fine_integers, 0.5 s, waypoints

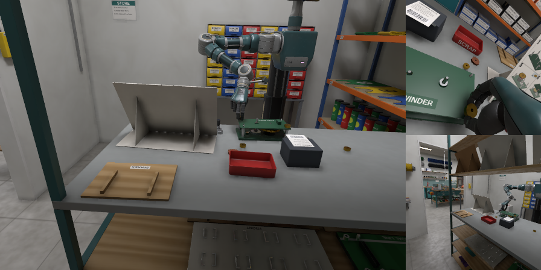R 419 -351 81, 0 0 -100, 92 -39 0, 19, tips 15 30 124, 23 64 125, 6 63 125, -10 40 60, -21 39 54. Base. Camera 1534 -607 455, -92 6 -39, 5 100 2
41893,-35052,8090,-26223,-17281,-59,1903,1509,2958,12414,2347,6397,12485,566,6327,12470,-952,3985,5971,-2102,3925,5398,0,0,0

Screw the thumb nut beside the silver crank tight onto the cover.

42146,-35116,8141,-31368,-635,-139,624,1641,3568,12296,2333,6216,12453,670,6238,12416,-1002,4121,5703,-2105,4029,5164,11,-4,0
